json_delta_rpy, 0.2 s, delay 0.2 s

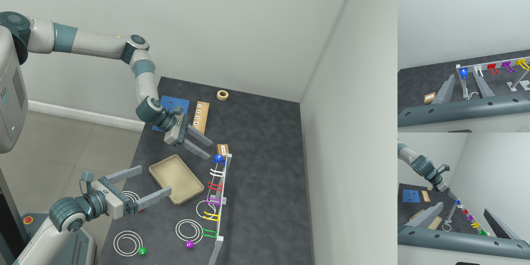R 547 -215 445, 78 59 -21, 62 -73 29, 128. L 742 10 333, 83 -16 -54, -20 -98 0, 55. Camera 533 -858 1345, 13 68 -72, 99 -5 13

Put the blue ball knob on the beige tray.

{"left": {"position": {"x": 18.2, "y": -3.1, "z": -12.6}}}
